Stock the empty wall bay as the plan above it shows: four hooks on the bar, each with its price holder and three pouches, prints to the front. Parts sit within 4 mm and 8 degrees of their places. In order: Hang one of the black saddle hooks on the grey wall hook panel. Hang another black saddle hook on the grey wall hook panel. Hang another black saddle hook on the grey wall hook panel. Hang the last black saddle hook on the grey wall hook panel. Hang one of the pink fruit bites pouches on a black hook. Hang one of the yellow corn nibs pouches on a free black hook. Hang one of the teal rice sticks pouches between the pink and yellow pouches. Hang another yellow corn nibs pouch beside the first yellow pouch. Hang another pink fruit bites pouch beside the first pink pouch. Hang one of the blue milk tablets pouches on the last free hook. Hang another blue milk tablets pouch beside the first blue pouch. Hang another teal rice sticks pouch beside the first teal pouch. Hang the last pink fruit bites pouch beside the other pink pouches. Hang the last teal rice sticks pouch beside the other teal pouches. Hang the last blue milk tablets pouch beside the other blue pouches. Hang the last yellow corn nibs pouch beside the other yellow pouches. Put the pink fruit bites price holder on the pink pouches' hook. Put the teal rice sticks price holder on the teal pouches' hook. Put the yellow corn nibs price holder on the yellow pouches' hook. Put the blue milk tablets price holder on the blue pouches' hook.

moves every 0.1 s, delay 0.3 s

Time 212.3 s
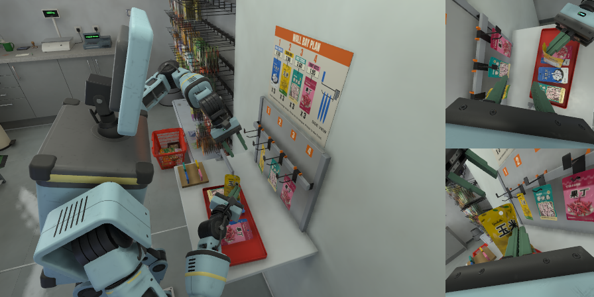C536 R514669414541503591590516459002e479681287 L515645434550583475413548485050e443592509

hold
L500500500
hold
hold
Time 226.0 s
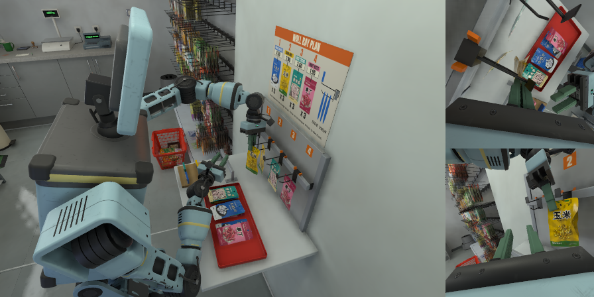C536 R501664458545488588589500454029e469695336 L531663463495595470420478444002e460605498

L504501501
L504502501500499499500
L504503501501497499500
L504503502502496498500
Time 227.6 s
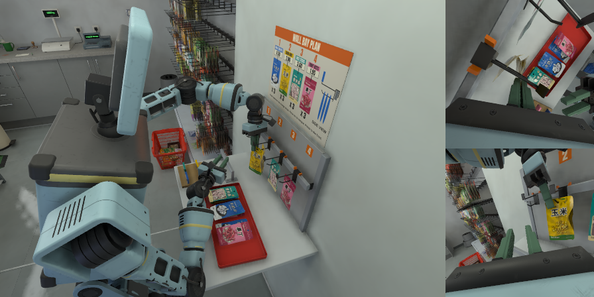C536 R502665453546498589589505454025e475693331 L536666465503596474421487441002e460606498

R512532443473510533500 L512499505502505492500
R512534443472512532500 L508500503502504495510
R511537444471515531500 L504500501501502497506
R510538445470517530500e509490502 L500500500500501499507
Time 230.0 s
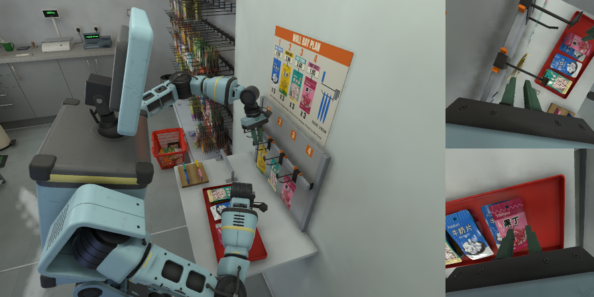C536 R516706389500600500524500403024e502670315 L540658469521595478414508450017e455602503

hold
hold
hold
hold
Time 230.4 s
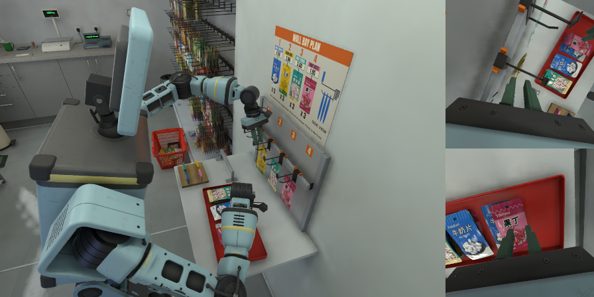C536 R516706389500600500524500403024e502670315 L540658469521595478414508450017e455602503

R500506499
R501512497500499500500e501497494
R501517495e503494491
R502519495500499500500
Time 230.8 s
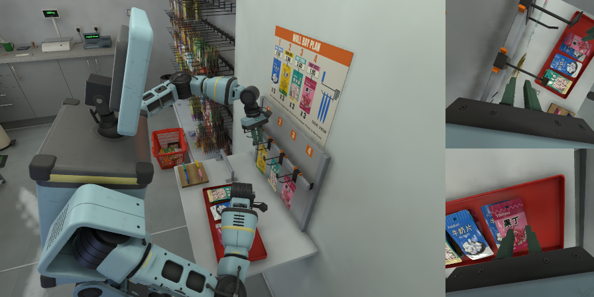C536 R516706389500600500524500403024e502670315 L540658469521595478414508450017e455602503

R501517496
R501511496
R502507494
R502505492
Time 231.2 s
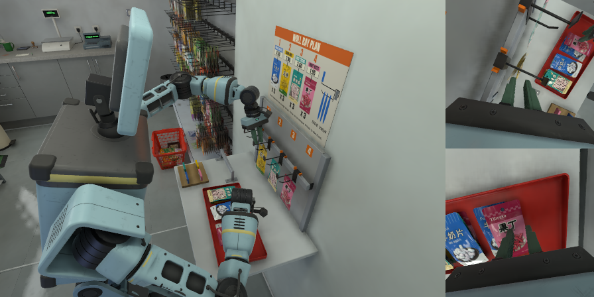C536 R516713388500600500526500403024e502669312 L540658469521595478414508450017e455602503

R502504492
R502503492
R501503494
R501504497
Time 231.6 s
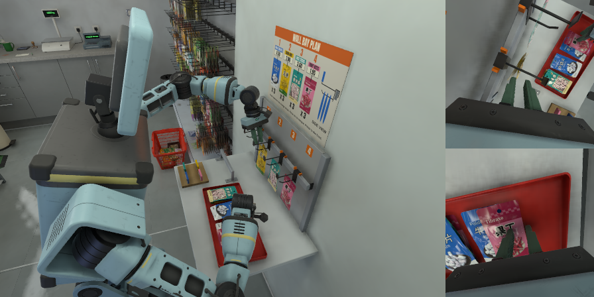C536 R517717385500600500526500403025e501670310 L540658469521595478414508450017e455602503

hold
hold
L500500500
R500501499
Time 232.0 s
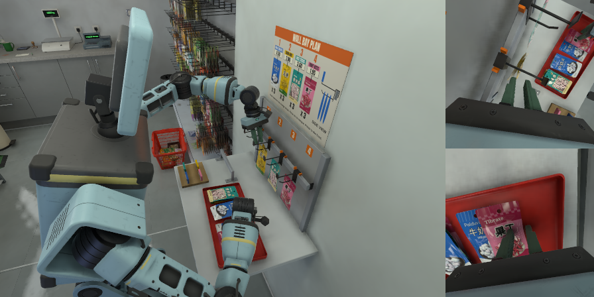C536 R518718383500600500526500403025e500670308 L540658469522595478414508450017e455602503

hold
hold
hold
hold
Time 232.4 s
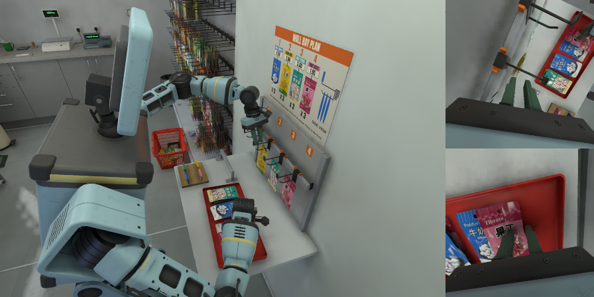C536 R518718383500600500526500403025e500670307 L540658469521595478414508450017e455602503

R500501500499500500488
hold
hold
R500501499
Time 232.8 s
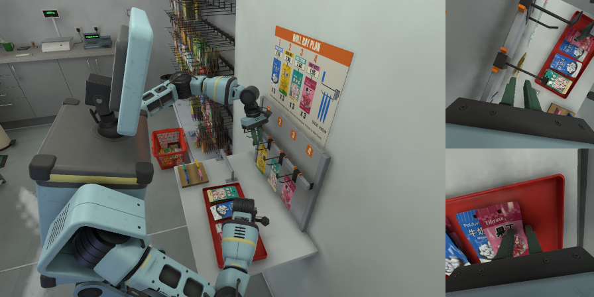C536 R518718383500600500526500403025e500670307 L540658469521595478414508450017e455602503

R500501499500500500494
hold
hold
hold
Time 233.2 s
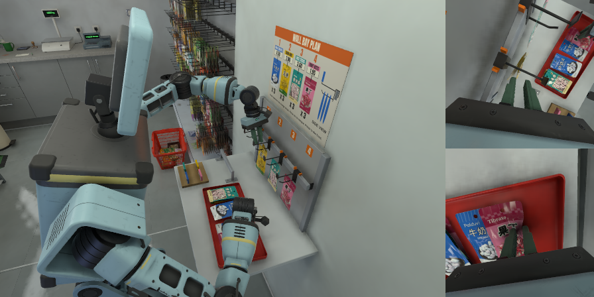C536 R518718383500600500526500403013e500670308 L540658469521595478414508450017e455602503

R500500500500500500495
hold
hold
hold
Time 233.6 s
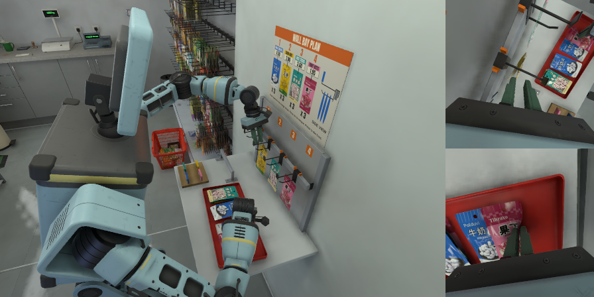C536 R518718383500600500526500403002e500670308 L540658469521595478414508450017e455602503

hold
hold
R500500500
hold
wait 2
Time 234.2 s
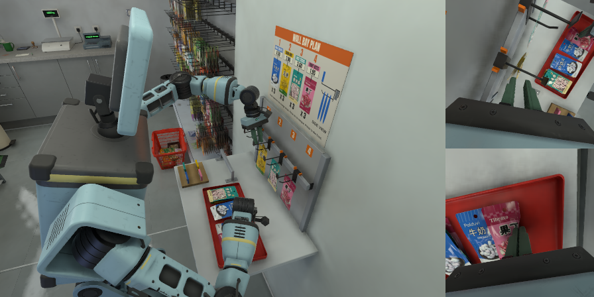C536 R518718383500600500526500403002e500670308 L540658469521595478414508450017e455602503

hold
hold
R500494499
R500486500
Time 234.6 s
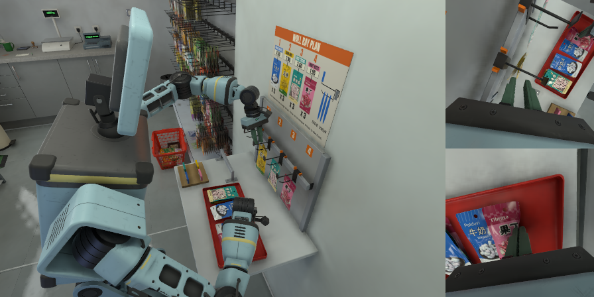C536 R518718383500600500526500403002e500670308 L540658469521595478414508450017e455602503

R500476501501499499500
R501469502503498498500
R501469503510496495500
R502472506517493491500 L499499500
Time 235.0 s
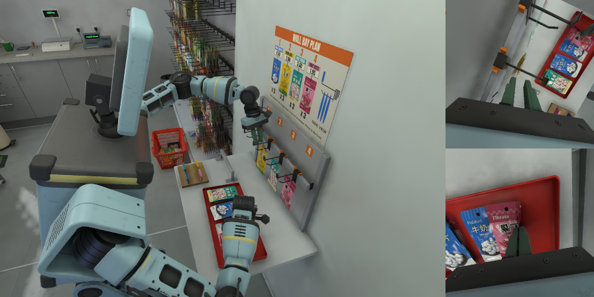C536 R518714383500600500526500403001e501669307 L540658469521595478414508450017e455602503

R503474508522490487500 L497492499
R503475510525488485500 L493482498
R502476512525488483500 L487472496501500499500e488483505
R502475513525488482500 L482466491501501497500e483478507
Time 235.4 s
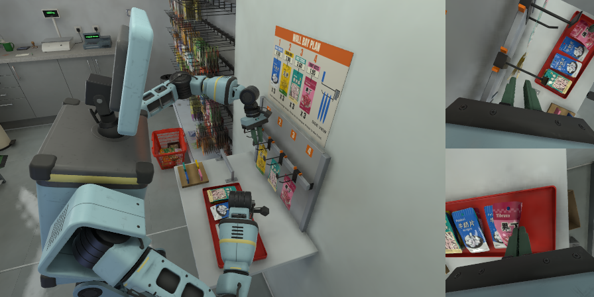C536 R518702384507599514532511406001e501666302 L540658469521595478414508450017e454602503

R501475514524489480500 L477472479502503492500
R501477513522490480500 L476483470504504489500
R500486508514494488500 L484493479503503493500e490502509
R501494503e497504495 L495497492e500517506
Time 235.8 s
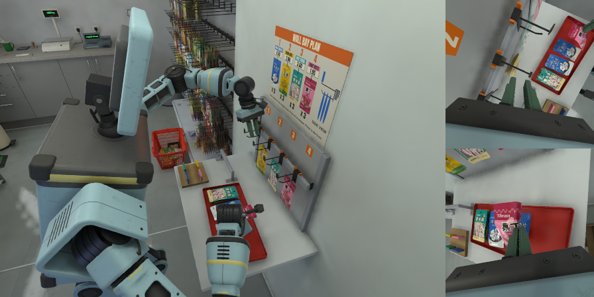C536 R519690390525579555556534425001e495665287 L534645466525595479414512451017e450596505

Re498501500 Le505525505
Le505522503
R499502500500500500500 Le506524502
Le507525501
